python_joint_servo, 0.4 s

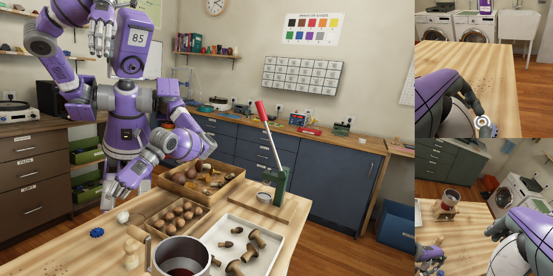R joints 161 17 -76 74 -88 107 -122, 478 -21 502, 0 0 -100, 100 0 0, 96, tips 15 -12 123, 21 106 124, 4 106 125, -13 107 122. L joints 85 30 -50 92 68 -63 37, 584 0 105, -18 -51 -84, -94 35 -1, 8, tips 18 -31 107, 18 -62 108, 6 -45 63, -10 -42 57. Torso joints 410. Camera 1261 91 494, -93 25 -28, 23 97 10
right.servo_j([2.818, 0.291, -1.335, 1.286, -1.538, 1.860, -2.128])
right.gripper.move(0.096)
right.move_thumb(0.015, -0.012, 0.123)
right.move_index(0.021, 0.106, 0.124)
right.move_middle(0.004, 0.106, 0.125)
right.move_ring(-0.013, 0.107, 0.122)
left.servo_j([1.477, 0.517, -0.864, 1.601, 1.180, -1.100, 0.637])
left.gripper.move(0.008)
left.move_thumb(0.018, -0.031, 0.107)
left.move_index(0.018, -0.062, 0.108)
left.move_middle(0.006, -0.045, 0.063)
left.move_ring(-0.010, -0.042, 0.057)
torso.move(0.410)

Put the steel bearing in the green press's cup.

left.servo_j([1.401, 0.778, -0.769, 1.782, 1.199, -1.093, 0.768])
left.gripper.move(0.000)
left.move_thumb(0.018, -0.035, 0.105)
left.move_index(0.019, -0.056, 0.106)
left.move_ring(-0.010, -0.043, 0.055)
